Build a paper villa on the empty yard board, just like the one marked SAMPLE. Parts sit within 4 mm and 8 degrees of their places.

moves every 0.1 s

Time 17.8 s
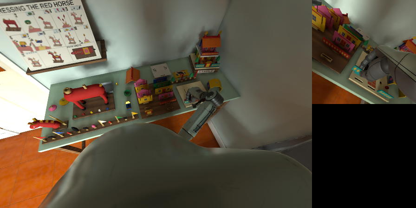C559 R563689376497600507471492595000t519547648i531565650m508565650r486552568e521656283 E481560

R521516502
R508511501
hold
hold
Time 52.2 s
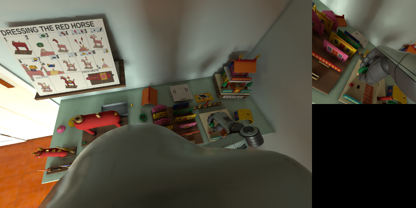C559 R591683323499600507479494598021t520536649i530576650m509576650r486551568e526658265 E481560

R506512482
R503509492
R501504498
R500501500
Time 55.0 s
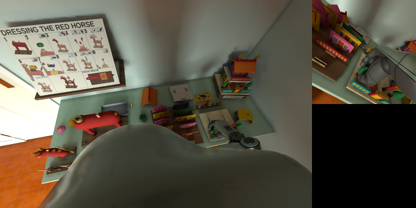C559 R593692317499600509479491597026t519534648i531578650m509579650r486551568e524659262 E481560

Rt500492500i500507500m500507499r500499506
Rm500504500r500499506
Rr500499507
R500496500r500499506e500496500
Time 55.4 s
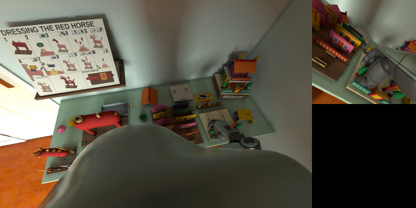C559 R593692317499600509479491597040t519527648i531585650m508586650r486550575e524659262 E481560

R500489500r500499504e500489500
R500481500r500499502e500482500
R500476500e501479500
R500474500r500500501e501479500
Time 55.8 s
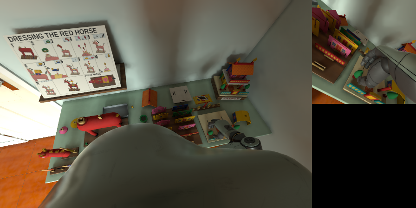C559 R593691317499600509479491597040t519526648i531585650m508586650r486548579e525660262 E481560

R500477500e501480500
R500481500e500480500
R499485500e499480499
R499491500e498484499
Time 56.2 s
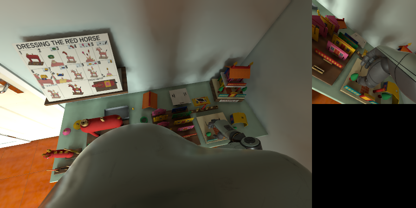C559 R593691317499600509479491597040t519526648i531585650m508586650r486549580e525659262 E481560

hold
hold
hold
hold
R500499502
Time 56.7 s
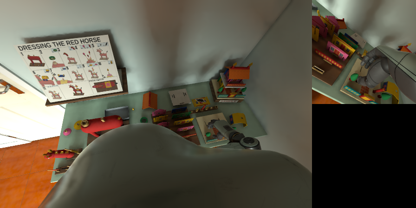C559 R593692317499600509479491597040t519526648i531585650m508586650r486549580e524659262 E481560

R501498512t501503500i500497500m500496500
R502498524t501506500i500496500m500495500
R502499538t500509500i500496500m500495500
R503498548t500503500i500496500m500495500
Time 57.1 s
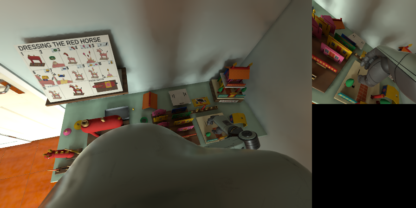C559 R594692328499600509479491597030t520532648i531581650m508581650r486549580e527658266 E481560

R503497552500501500500t500502500i500496500m500495500
R503497552500501500500t500502500i500496500m500497500
R503498551500500500500
R503499552500500500500t500501500i499500500m500499500
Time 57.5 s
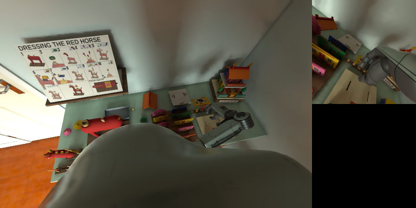C559 R595691347498600507480493598023t520534648i531577650m508576650r486549580e534653276 E481560

R503501552t500504499i499498499m500497499r500500498
R503503549t500501500i500499500m499500500r501500500
R502508536t500501500m500499500r501500500
R501512520t500504499i500498500m500498499r500500498
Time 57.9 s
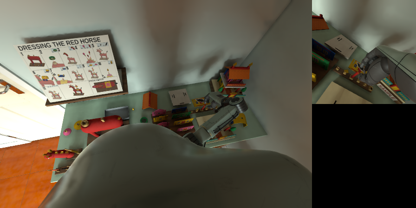C559 R596693370498600506480493598020t520537648i531576650m508575650r487549579e540647287 E481560

R500509508t500498500i500501500m500501500r499500500
Rt500498501i500501501
Rt500498501r500500502
hold
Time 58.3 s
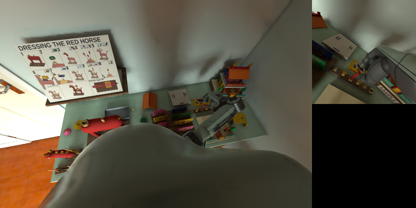C559 R596695373498600507480492598022t519536648i531577650m508576649r486549579e540647288 E481560

R500502500
R500510500i500500499
R499517500499500500500t500501500i500496499m500499500
R499520501t500504500i500494499m500496500
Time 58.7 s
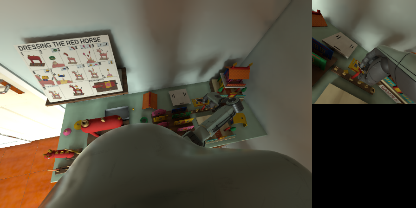C559 R596699373498600507480493598020t520536648i531575650m508576649r487549580e539647288 E481560

R500518501t500504500i500496500
R500511500t500504500i500496500m500496500
Rt500504500i500496500m500496500
Rt500504500i500496500m500496500
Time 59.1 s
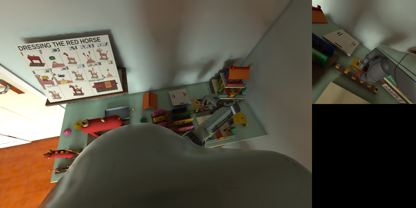C559 R596705373498600506480493598010t520541648i531569650m508571650r487549580e539647288 E481560

Rt500504500i500496500m500496500
Rt500504500i500496500m500496500
Rt500499500i500495500m500495500
Rt500501500i499500500m500499500
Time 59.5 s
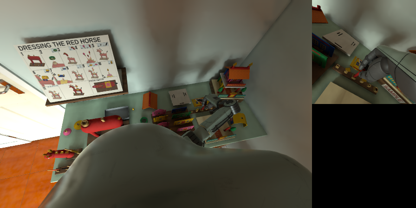C559 R596704373498600507480493598003t520544649i531566650m508567650r487549580e539647288 E481560

Rt500507498i499499499m500499499r500500498
R500498500t501512496i499498498m500498497r500500496
R500488499t501512496i499496498m500496497
R501477494i499495499m500494498r500500496
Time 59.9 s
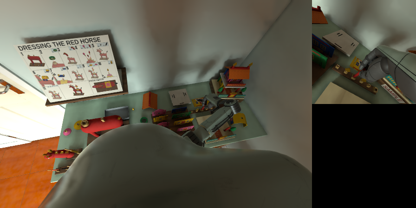C559 R596702373498600507480493598001t520547648i530565649m508567649r487549576e539647288 E481560

R502477476i499495499r500500497
R504483458t500509497i499495498r500500497
R505491448m499494497r500501497
R506496446501500501500
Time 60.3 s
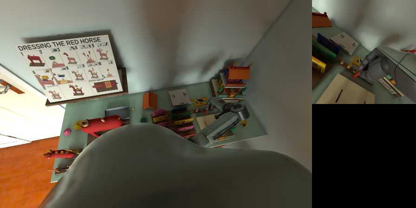C559 R598694357499600507480493598000t520546648i530565649m508567650r487549572e537651280 E481560

R506499446r500501497
R506501446
R506504446r500501497
R505507448
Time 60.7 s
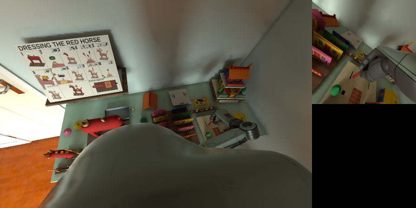C559 R600694334499600509480491598000t520546648i530564649m508566649r487550569e533655269 E481560

R504511461500500501500
R502515477
R501511490499499501500
hold
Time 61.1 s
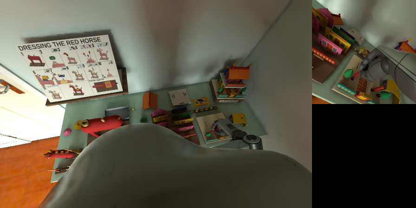C559 R601699322497600509480491598000t520546648i530564649m508566649r487551568e532656265 E481560

R500500500499500500500
R500500500
hold
R500501499499500499500
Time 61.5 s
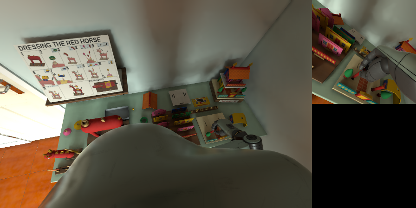C559 R602699322497600508480491598000t520546648i530564649m508566649r487551568e532656265 E481560

R500503498499500498500
R500504498499500498500
R499504499
R499505500t499509497r500501499
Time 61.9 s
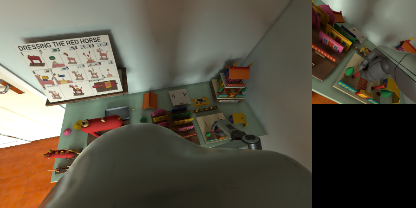C559 R602701321500600507480493598000t520546648i530564649m508566649r487551568e531656265 E481560

R500505500
R500505500
R500505499
R500505499
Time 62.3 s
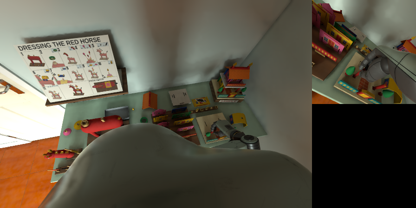C559 R602703321500600507480493598000t520546648i530564649m508566649r487552567e531656265 E481560

R500504500
hold
hold
hold
Rt499504499i500498500m500497499
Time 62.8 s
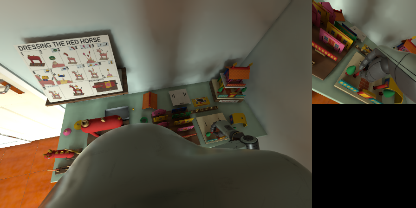C559 R602704321500600507480493598000t520546648i530564649m508566649r487552567e531656265 E481560

R500499500t500499500i500499500m500499500
Ri500501500m500501500
R500500500
Rt500500499i500502500m500501500
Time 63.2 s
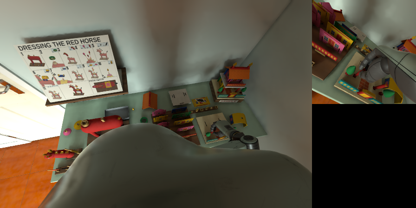C559 R602704321500600507480493598003t520545648i531566649m508568650r487552567e531656265 E481560

Rt500499500i500502500m500501500
Rt500495500i500506500m500506500r500500501
Rt500492501i500510500m500510500r500498506
Ri500509500m500508500
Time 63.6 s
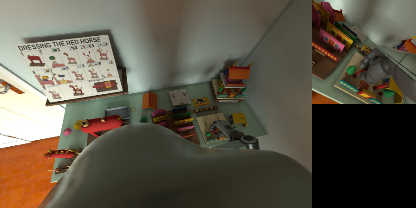C559 R602704321500600507480493598017t520539648i531574649m508576650r487550571e531656265 E481560

Ri500504500m500503500r500499506
Rr500499506
R500495500t500503500i500498500m501497500r500499507
R500484500i500497501m501496500
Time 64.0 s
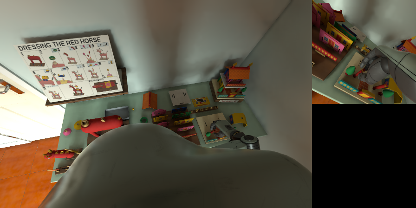C559 R602702321500600507480493598018t520538649i531575650m508575650r487549579e531656265 E481560

R501479509t500504499i500501500m500499500r500500501
R502482526t499501500i500500501m500499500r500499500
R504489540i500499500
R505497547t500504499i500496499m500497499r500500499
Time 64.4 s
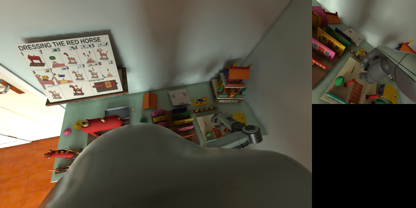C559 R603696332500600507480493598016t519540649i531575650m508574650r487548580e535654269 E481560

R505504548t500501500i500498499m500499500r500501500
R505505548t500499500
R505505548501500500500r500500501
R504506549
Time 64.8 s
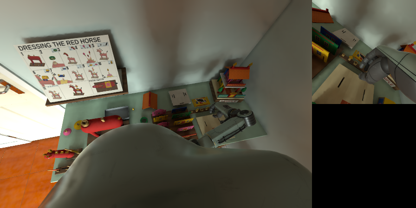C559 R605698355499600506480494598014t519540648i531573649m508573650r487549580e541649280 E481560

R504508548
R505510546
R504513539
R502516524
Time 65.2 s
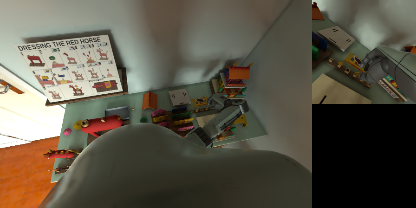C559 R606702372498600506479494598014t519540648i531573649m508573650r487548580e548641291 E481560

R501514511501501500500
R501507503
hold
R500500500500500499500
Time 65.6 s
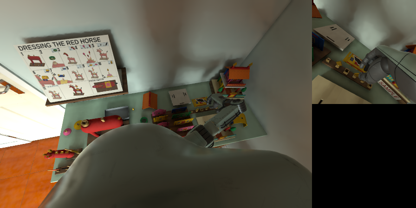C559 R607706375498600507480493598014t519540648i531573649m508573650r487548580e549639293 E481560

hold
hold
R499507500
R499514500
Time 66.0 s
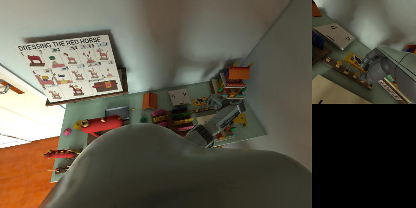C559 R606708376499600506480494598014t519540648i531573649m508573650r487548580e549639294 E481560

R499518500
R500519500t500501500m500499500
R500518500t500504500i500497500m500495500
R500515500501500500500
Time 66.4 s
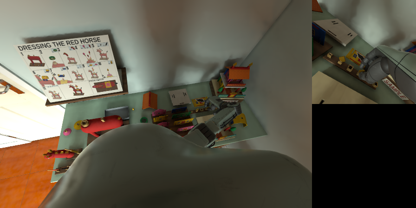C559 R606716376499600506480493598010t519542648i531571650m508570650r487548580e551636295 E481560

R500508500t500504500i500496500m500495500
Rt500504500i500496500m500495500
Rt500504500i500496500m500495500
R499500500t500504500i500496500m500496500
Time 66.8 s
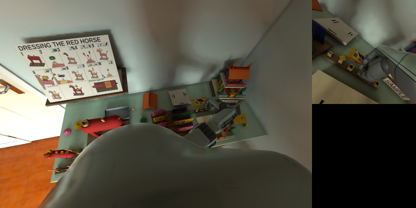C559 R606717376499600507480493598001t520546649i531567650m508565650r487548580e552636295 E481560

Rt500499500i500496500m500500499
Rt500503499i499500500m500498499
R500499499t501507498i499499499m499496498r500500498
R499488500t501511497i499498499m499494498r500500496
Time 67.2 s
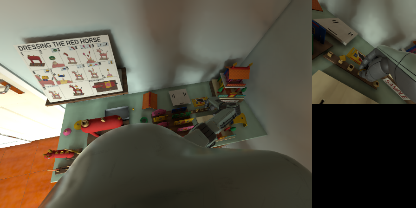C559 R606717375499600507480493598000t520547649i530566650m508565650r487549579e552636295 E481560

R496478501i499496498
R483477505i499495498m500494497r500500496
R469482508r500500497
R461487511500495500500r500500497
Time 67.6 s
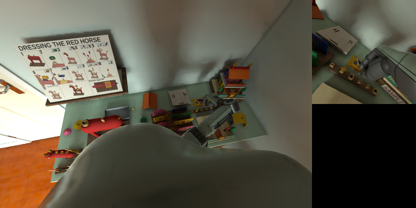C559 R597708378499600507479493598000t520547649i530566649m509564650r487549574e544643292 E481560

R456490513500487500500r500501497
R453492514499480501500
R451493514499477501500m499495498r500501497
R450494515500477501500
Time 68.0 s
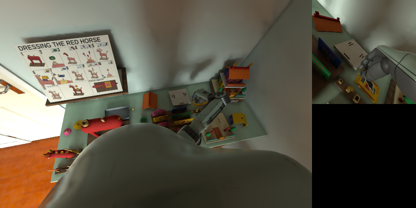C559 R576704384497600506452494587000t520547649i530566649m508564650r487550570e537645295 E481560

R449495515500478501500r500501497
R450494515500481501500
R450494515500483501500
R450495514500483501500r500501499
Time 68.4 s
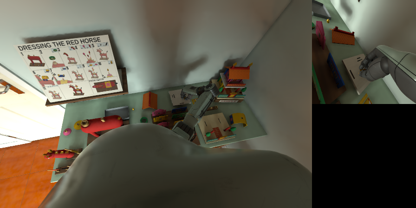C559 R557702389496600505431494572000t520547649i530566649m508564650r487551568e531645300 E481560

R449495514500483501500
R450494515500484501500
R450494515500484501500
R450495514500483501500
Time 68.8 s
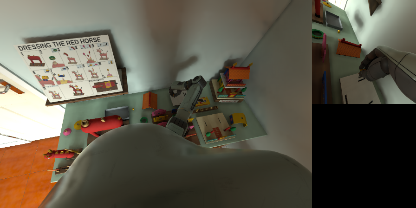C559 R532700396494600504414493550000t520547649i530566649m508564650r487552567e524644307 E481560

R450495514500482501500
R451495514500480501500
R453495514500476501500
R455495513500475501500
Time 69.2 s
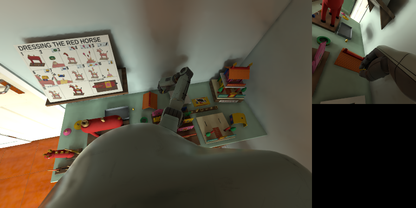C559 R513698401493600502403493524000t520547649i530566649m508564650r487552567e518638318 E481560

R457496513500477501500
R456498513500484501500
R453499513
R459503511500499500500t500510497
